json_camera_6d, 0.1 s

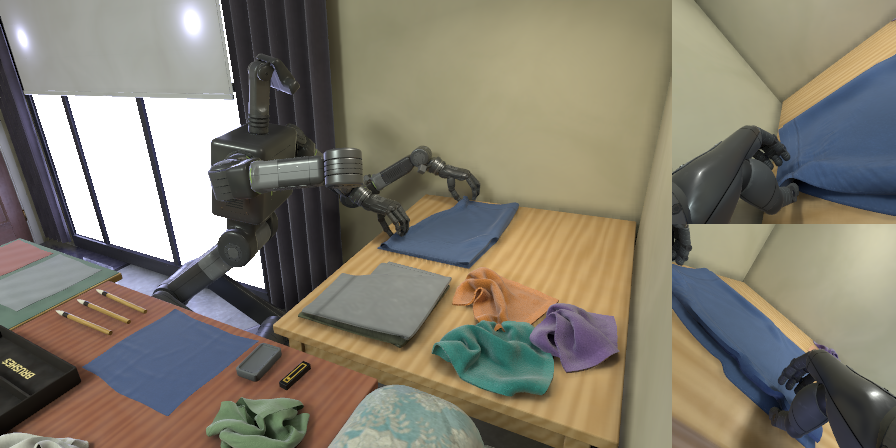R 191 23 1439, 37 90 21, 80 -19 -57, 33, tips 15 23 124, 21 71 125, 4 71 125, -13 71 122, -28 73 109. L 467 -92 1644, 41 89 22, -82 25 51, 33, tips 15 -23 124, 21 -71 126, 4 -71 125, -13 -71 121, -27 -72 110. Base. Camera 1413, -7 -92 -40
{"right": {"position": [0.191, 0.023, 1.439], "rotation": [0.477, -0.382, 0.792, 0.797, -0.191, -0.573], "gripper": 0.033, "thumb": [0.015, 0.023, 0.124], "index": [0.021, 0.071, 0.125], "middle": [0.004, 0.071, 0.125], "ring": [-0.013, 0.071, 0.122], "little": [-0.028, 0.073, 0.109]}, "left": {"position": [0.467, -0.092, 1.644], "rotation": [-0.397, 0.387, -0.832, -0.823, 0.250, 0.510], "gripper": 0.033, "thumb": [0.015, -0.023, 0.124], "index": [0.021, -0.071, 0.126], "middle": [0.004, -0.071, 0.125], "ring": [-0.013, -0.071, 0.121], "little": [-0.027, -0.072, 0.110]}, "base": [0.000, 0.000, 0.000]}

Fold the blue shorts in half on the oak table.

{"right": {"position": [0.190, 0.023, 1.440], "rotation": [0.477, -0.381, 0.792, 0.797, -0.191, -0.573], "gripper": 0.033, "thumb": [0.015, 0.023, 0.124], "index": [0.021, 0.071, 0.125], "middle": [0.004, 0.071, 0.125], "ring": [-0.013, 0.071, 0.122], "little": [-0.028, 0.073, 0.109]}, "left": {"position": [0.466, -0.092, 1.644], "rotation": [-0.397, 0.387, -0.832, -0.823, 0.250, 0.510], "gripper": 0.033, "thumb": [0.015, -0.022, 0.124], "index": [0.021, -0.071, 0.125], "middle": [0.004, -0.071, 0.126], "ring": [-0.013, -0.071, 0.122], "little": [-0.027, -0.073, 0.110]}, "base": [0.000, 0.000, 0.000]}
